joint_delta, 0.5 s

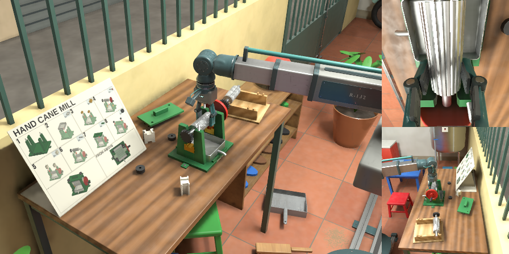R joints -15 92 100 105 0 -93 -75, 690 166 127, -2 -1 -100, 100 0 -2, 43. Torso joints 637. Camera 77 1194 883, 46 -70 -55, -84 -55 0

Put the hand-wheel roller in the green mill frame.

R501462499499500539500488
